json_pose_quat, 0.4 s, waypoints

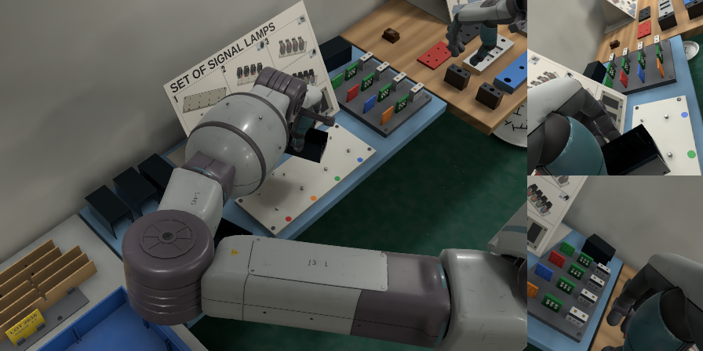R 539 -429 189, 0 1 -100, 100 -1 0, 27, tips 22 34 153, 29 81 154, 6 81 154. L 659 6 152, 1 0 -100, -43 90 -1, 42, tips 22 -28 153, 30 -90 154, 6 -91 154. Base. Camera 62 722 1173, 44 -44 -78, -71 -71 0
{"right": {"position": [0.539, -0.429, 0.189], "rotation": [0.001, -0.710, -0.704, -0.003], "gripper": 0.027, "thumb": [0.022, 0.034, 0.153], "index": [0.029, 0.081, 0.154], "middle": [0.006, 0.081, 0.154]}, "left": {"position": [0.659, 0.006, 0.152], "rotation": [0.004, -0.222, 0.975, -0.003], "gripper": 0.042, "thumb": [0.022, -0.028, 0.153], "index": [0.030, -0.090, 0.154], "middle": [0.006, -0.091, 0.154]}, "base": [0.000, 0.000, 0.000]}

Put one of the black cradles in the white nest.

{"right": {"position": [0.540, -0.429, 0.189], "middle": [0.006, 0.082, 0.154]}, "left": {"position": [0.655, -0.042, 0.135], "rotation": [0.002, -0.031, 0.999, -0.004], "gripper": 0.028, "thumb": [0.022, -0.039, 0.151], "index": [0.030, -0.082, 0.153], "middle": [0.006, -0.087, 0.153]}}
